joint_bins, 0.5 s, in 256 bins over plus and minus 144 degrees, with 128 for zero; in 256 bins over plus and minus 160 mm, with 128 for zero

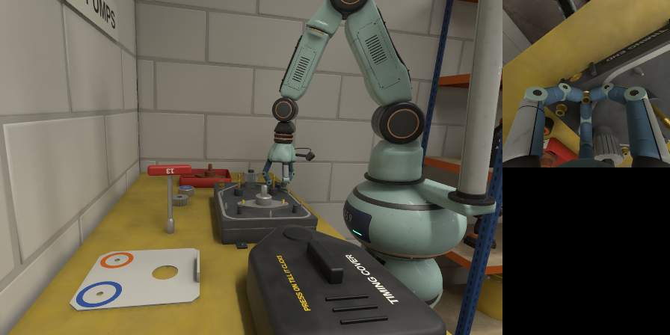R joints 20 16 139 7 19 -58, 287 -111 910, 0 0 -100, 86 51 0, 11, tips 0 -13 132, 11 6 132, -12 7 133. Torso joints 296. Base. Camera 547 748 1161, -18 -96 -21, -98 17 5

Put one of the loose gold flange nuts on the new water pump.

128 120 127 126 137 131 0 128 133 125 122 125 123 134 125 123 128 128 128 128
